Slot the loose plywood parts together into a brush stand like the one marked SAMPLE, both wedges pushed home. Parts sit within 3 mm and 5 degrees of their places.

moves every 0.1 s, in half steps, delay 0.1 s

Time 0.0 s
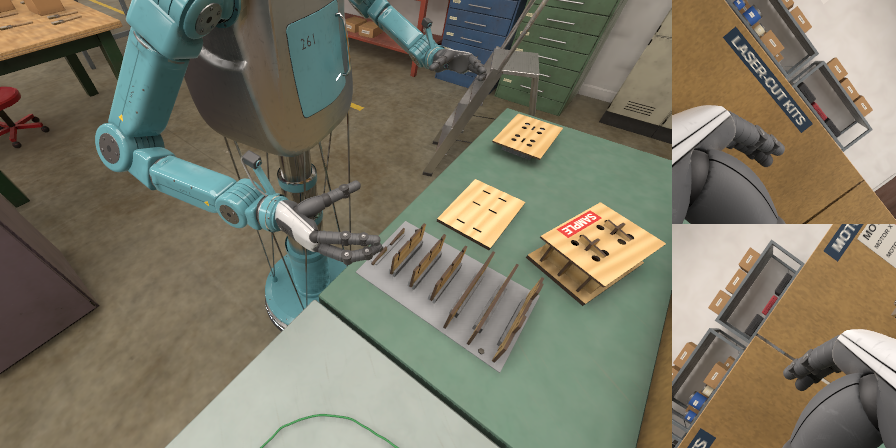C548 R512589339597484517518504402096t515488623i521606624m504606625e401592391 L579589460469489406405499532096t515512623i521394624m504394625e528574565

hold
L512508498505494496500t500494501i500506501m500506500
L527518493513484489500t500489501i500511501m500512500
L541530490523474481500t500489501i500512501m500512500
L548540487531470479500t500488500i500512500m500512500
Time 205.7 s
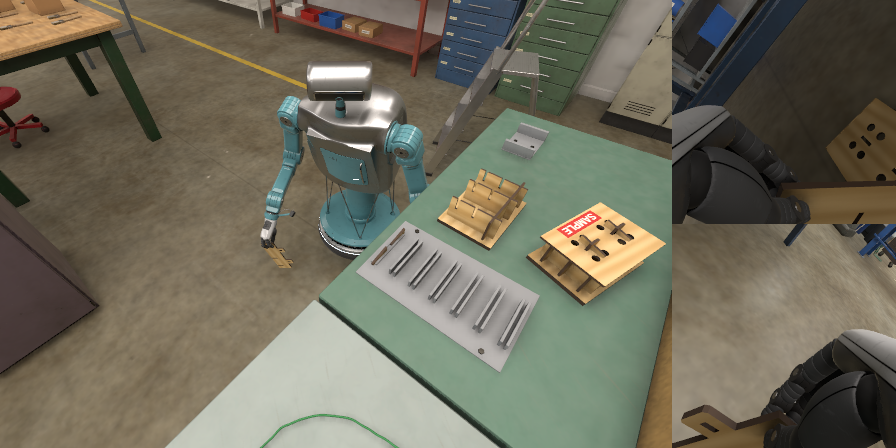C548 R424800491500600500453500412000t510539624i521551624m503557626e449738583 L625836440516599502423511563000t515461625i521447626m504445625e589739505

hold
Rt506526489i497489495
Rm500486493
hold
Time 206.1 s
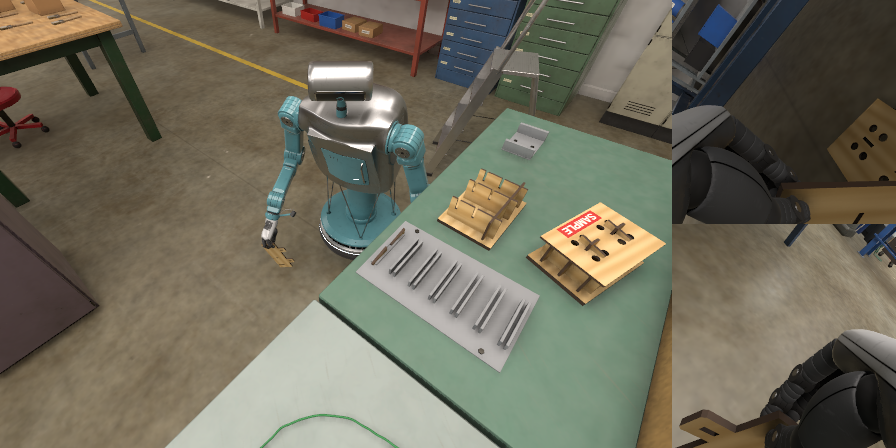C548 R424800491500600500453500412000t509539624i521551624m505557626e450738583 L625836440516599502423511563000t515461625i521447626m504445625e590739505

Rt508526489i499486493
hold
Rt509526488i501484492m501488493
hold
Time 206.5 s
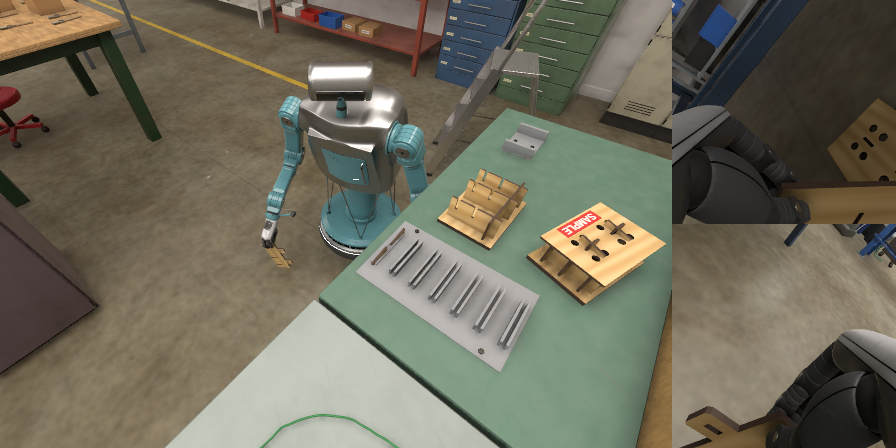C548 R424800491500600500453500412000t508539624i517552624m503555626e450738583 L625836440516599502423511563000t515461625i521447626m504445625e590739505

Rt511527488i503483491m501489494
hold
E512501
Ri501485493m501490495 E537503
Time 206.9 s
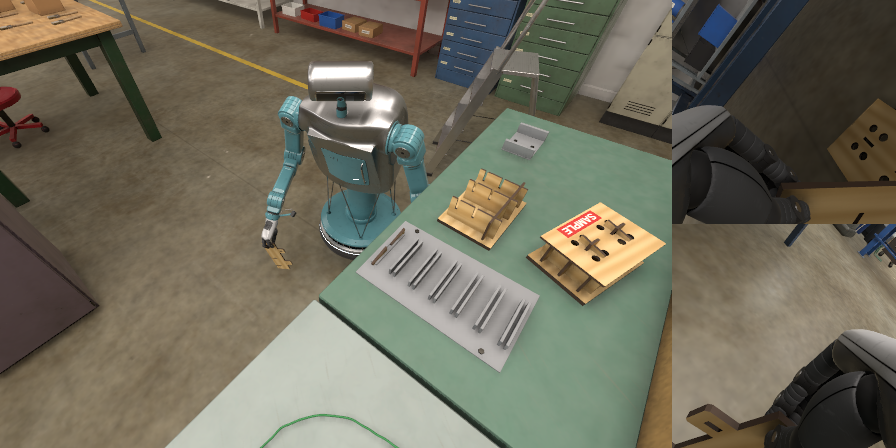C548 R424800491500600500453500412000t510538624i519551624m503555625e450738583 L625836440516599502423511563000t515461625i521447626m504445625e590739504

E570506
E602509
Rt511528488 E626511
E639511
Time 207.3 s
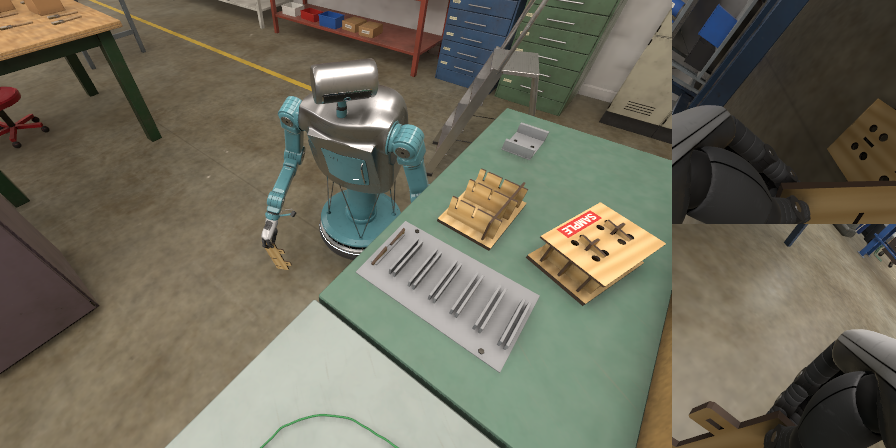C548 R424800491500600500453500412000t510538624i518552624m503555625e450738583 L625836440516599502423511563000t515461625i521447626m504445625e590739504

E639511
Lt504472487i498522489 E625510
Rt512528487 E599508
E563505
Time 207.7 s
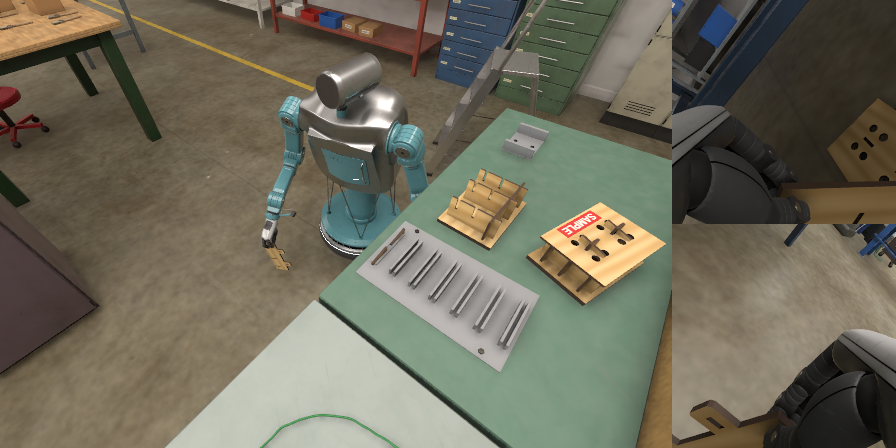C548 R424800491500600500453500412000t510538624i518552624m503555625e450738583 L625836440516599502423511563000t515461625i521447626m504445625e590739504

hold
hold
hold
hold
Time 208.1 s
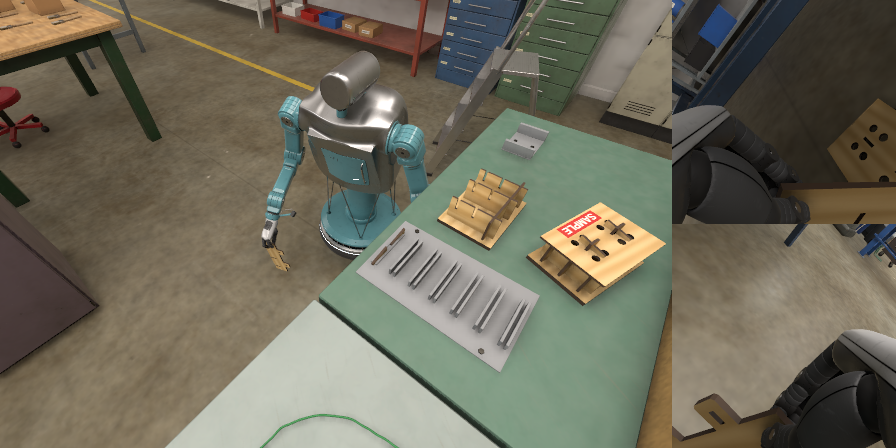C548 R424800491500600500453500412000t513538624i518553625m503554625e450738583 L625836440516599502423511563000t515462625i522448626m504445625e590739504

hold
Ri502481491m501493496
hold
Rt503527488m501495498 B501506500
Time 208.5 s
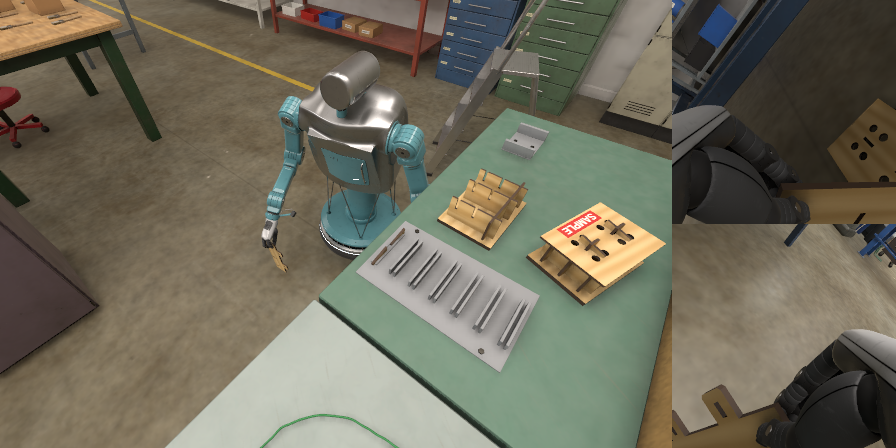C548 R424800491500600500453500412000t518539624i519554625m504552624e450738583 L625836440516599502423511563000t515462625i522448626m504445625e590739504

Ri500482492 B503519500
B505533501
Rt502527488i500481491m500494497 B505537501
Rt501526488i503478489 B504530501
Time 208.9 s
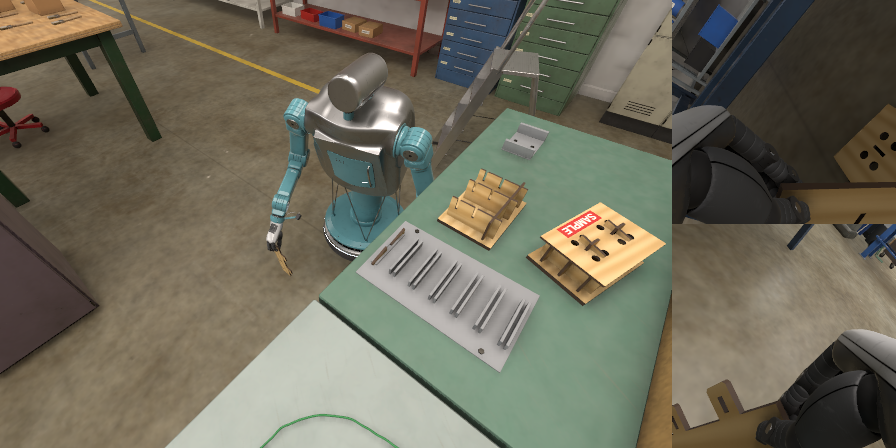C548 R432800485500600500453500412000t518540624i516555625m504552624e456738578 L634836434516599502423511562000t515462625i522448626m504445625e596739500

B502515500
Rt498526488i498483492
hold
Ri499482491m501495497
